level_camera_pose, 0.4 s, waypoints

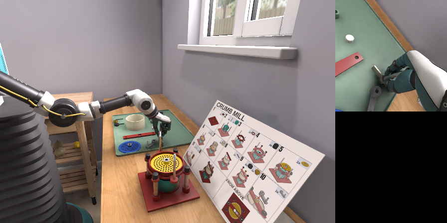R -32 435 814, 0 100 0, 78 0 62, 4, tips 15 35 124, 24 54 126, 6 54 126, -10 40 66, -21 39 60. Base. Camera 490, 0 36 93, 100 -1 0
R492609453500600500578500562004t500500500i500500500m500500500r500500500l500500500 B500500500

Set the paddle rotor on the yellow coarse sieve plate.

R492608453500600500578500562000t501509497i499496498m499496498r500500497l501500497
